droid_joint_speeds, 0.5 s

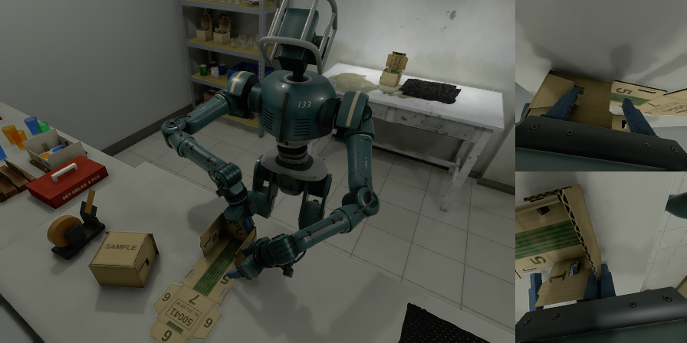R joints 81 20 -87 90 88 -70 -17, 468 35 72, 2 35 -94, -100 6 0, 2. L joints 61 20 -55 61 92 -79 -66, 567 45 42, -7 -64 -76, 100 -10 0, 80. Torso joints 492. Base. Camera 1003 312 782, -71 -34 -62, -43 90 0

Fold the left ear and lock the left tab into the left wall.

[0.00, 0.00, 0.00, 0.00, 0.00, 0.00, 0.01, 1.00, 0.09, 0.05, 0.00, -0.09, -0.04, -0.08, 0.00, 0.26, 0.000, 0.000, 0.000, 0.000]
